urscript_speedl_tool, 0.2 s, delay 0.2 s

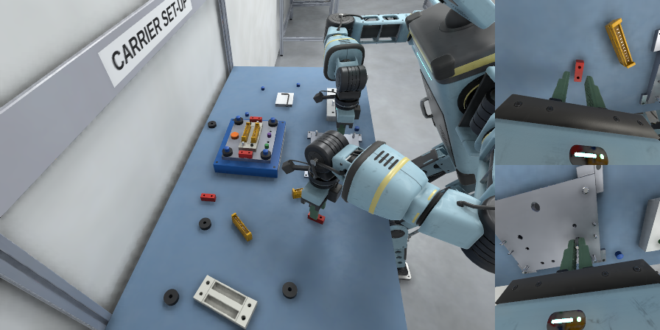R 258 627 730, 0 100 0, 18 0 98, 7. L 131 619 429, 0 100 0, 61 0 79, 30. Base. Camera 670, -6 71 70, 100 9 0

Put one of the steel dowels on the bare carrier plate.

speedl(in_tool([-0.001, 0.000, 0.002, 0.00, 0.00, 0.00]), a=5) # right
rq_move(207) # right
speedl(in_tool([0.000, 0.000, 0.000, 0.00, 0.00, 0.00]), a=5) # left
rq_move(186) # left
set_base([0.000, 0.000, 0.00])
